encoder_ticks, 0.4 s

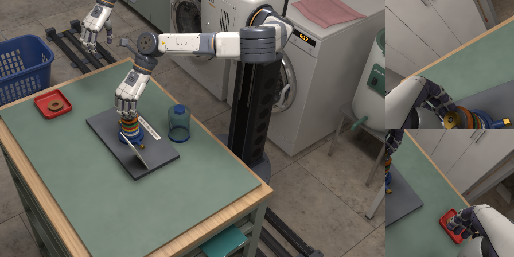R joints 101 46 -82 111 -104 76 -132, 548 -124 1115, 0 1 -100, 94 34 0, 66, tips 15 6 124, 21 87 125, 4 88 125, -12 88 122, -28 90 109. L joints 121 33 -120 102 75 -69 88, 607 153 1055, 0 0 -100, -96 -27 0, 20, tips 16 -30 124, 22 -65 125, 3 -65 125, -13 -60 121, -28 -62 109. Torso joints 689. Base. Camera 1100 1122 2024, -44 -57 -70, -81 59 3
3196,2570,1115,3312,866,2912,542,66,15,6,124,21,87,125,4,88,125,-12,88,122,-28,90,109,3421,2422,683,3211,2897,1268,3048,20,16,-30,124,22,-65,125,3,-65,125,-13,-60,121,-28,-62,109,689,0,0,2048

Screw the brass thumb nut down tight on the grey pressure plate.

3196,2569,1115,3312,866,2913,543,66,15,6,124,21,88,125,4,88,125,-12,87,122,-27,89,109,3366,2553,745,3188,3061,1502,2395,5,15,-44,120,21,-57,122,4,-60,124,-13,-60,121,-28,-62,109,689,0,0,2048
